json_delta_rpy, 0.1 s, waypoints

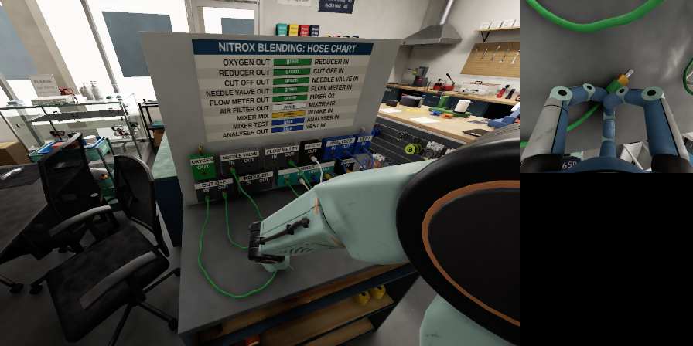R 409 16 8, 37 -30 -88, -20 -95 25, 0, tips 0 -8 134, 3 3 123, -6 9 134. Base. Head -17 32. Camera 69 183 562, 81 -25 -53, -30 -95 0

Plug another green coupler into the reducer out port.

{"arm": {"position": {"x": -11.1, "y": 10.0, "z": 45.0}, "rotation": {"roll": -0.1, "pitch": 0.1, "yaw": 0.6}, "thumb": {"thumb_x": 0.0, "thumb_y": 11.0, "thumb_z": -8.0}, "index": {"index_x": 3.0, "index_y": 1.0, "index_z": 4.0}, "middle": {"middle_x": 13.0, "middle_y": -12.0, "middle_z": -12.0}}, "base": {"forward": 0.0, "left": -0.8, "turn_left": 0.0}, "head": {"pan": 0.7, "tilt": 0.3}}
